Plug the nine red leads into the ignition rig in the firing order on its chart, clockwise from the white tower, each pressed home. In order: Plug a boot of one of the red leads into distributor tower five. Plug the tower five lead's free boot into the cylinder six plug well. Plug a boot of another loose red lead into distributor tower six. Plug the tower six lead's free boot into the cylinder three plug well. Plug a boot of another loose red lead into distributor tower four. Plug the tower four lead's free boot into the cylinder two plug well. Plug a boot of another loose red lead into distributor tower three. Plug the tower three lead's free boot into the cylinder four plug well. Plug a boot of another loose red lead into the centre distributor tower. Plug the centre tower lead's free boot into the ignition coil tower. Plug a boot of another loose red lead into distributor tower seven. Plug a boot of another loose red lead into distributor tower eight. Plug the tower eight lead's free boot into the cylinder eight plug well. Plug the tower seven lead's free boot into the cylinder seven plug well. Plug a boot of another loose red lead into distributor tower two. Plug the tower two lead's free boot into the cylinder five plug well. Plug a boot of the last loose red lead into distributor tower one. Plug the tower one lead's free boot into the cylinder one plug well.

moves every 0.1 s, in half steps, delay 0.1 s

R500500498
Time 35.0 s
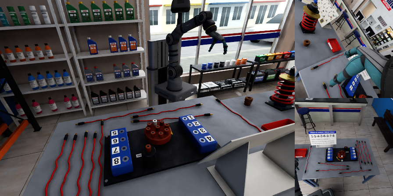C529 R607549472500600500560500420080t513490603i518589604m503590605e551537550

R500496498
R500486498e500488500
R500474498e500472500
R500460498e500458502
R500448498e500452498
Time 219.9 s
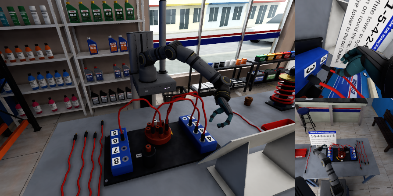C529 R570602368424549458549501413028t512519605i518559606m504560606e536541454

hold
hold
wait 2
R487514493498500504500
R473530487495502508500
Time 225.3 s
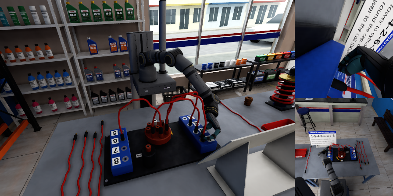C529 R557617361422540452548489413009t509529604i513550605m503552606e536550451

hold
Rt511527487i503482492m501488494
hold
R494508499502500500500
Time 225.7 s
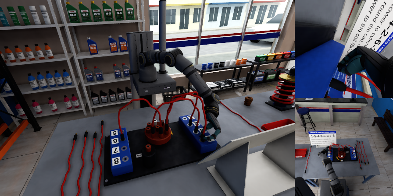C529 R557616361421540453548490413009t509529604i514549605m503551605e536550451

R494504497511500505500
R496500496519500508500t508521492i503485494m501491496
R496498496517500508500t502507498i501495499m500497499
Rt499500500i499500500m500501500
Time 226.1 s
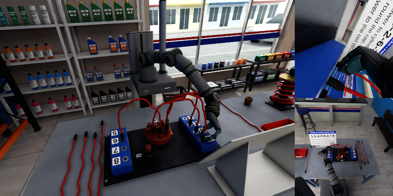C529 R557616361420541455548498412009t511528604i515550605m503551605e535550450

Rt498499500i498501500m500502500
Rt499499500i499502500m500503500
Rt500499500i499502500m500503500
Rt500495499i499505499m500505500
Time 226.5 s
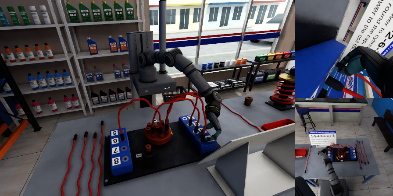C529 R557616361420541456548500412014t510526605i514552606m503554606e535550450

Rt502492500i501507500m500506500
Ri502506500
Rt502497500i503504500
Ri503502500
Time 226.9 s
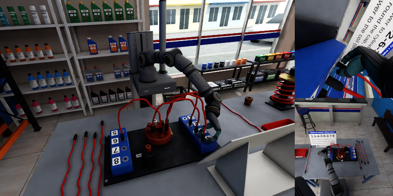C529 R556616361420541456548500412028t511519604i515559605m503560606e535550450

Rt501500500
R502496502
R515484510i501500500
R534470520
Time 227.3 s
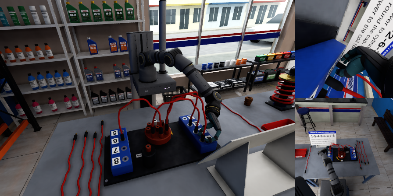C529 R557616361420541456548500412028t512519604i517560605m503560606e535550450

R547454527
R551442530
R548440525
R536448520
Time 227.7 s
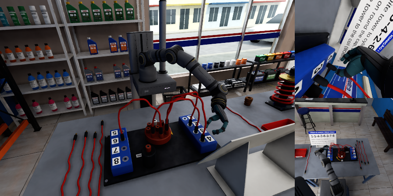C529 R566607366420541456548500412028t512519604i518560605m503560606e537546453

R521466512
hold
hold
hold
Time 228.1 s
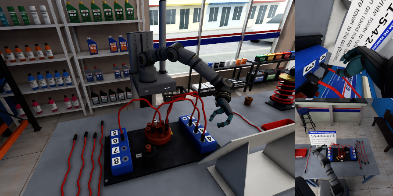C529 R569602368420541456548500412028t512519604i518560605m503560606e539544455

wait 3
R502478514
R505454531
R506424541
R501408542
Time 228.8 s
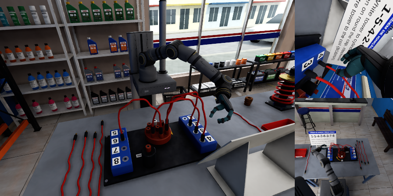C529 R570597371420541456548500412028t512519604i518560605m503560606e538540456

R496396538
R490392533
R485390527500502500500
R485390523
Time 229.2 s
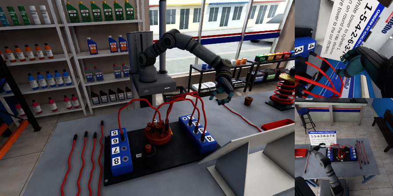C529 R570578378420541456548500413028t512519604i518560605m503560606e534527461

R484398518
R484406514
R487422511
R489438507
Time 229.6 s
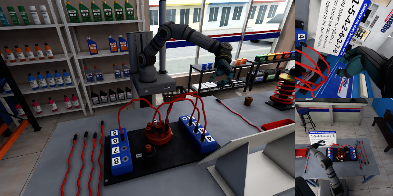C529 R567559382420541456548500412028t512519604i518560605m503560606e529517466

R492462503
hold
hold
hold
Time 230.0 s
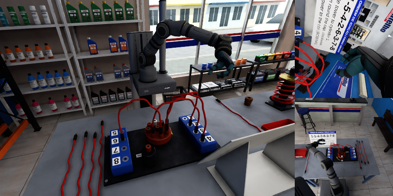C529 R566553383420541456548500412028t512519604i518560605m503560606e526514468

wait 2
B500498500
B499493500
B497484500
B495476500
